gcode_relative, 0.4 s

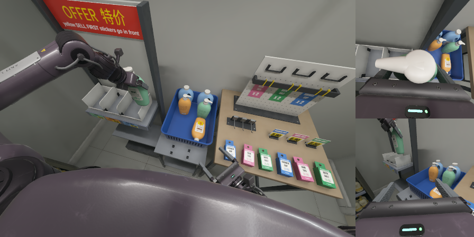R 294 -107 332, 70 69 -17, 70 -71 0, 110. L 538 306 459, 53 -10 -84, -9 -99 6, 102. Base. Camera 124 14 868, 54 10 -84, 19 -98 0

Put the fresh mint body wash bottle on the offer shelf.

T1 G91 G1 X0.1 Y0.4 Z0.0
T2 G91 G1 X-3.4 Y98.9 Z17.7 A0.6 B-0.5 C0.4 S92.5
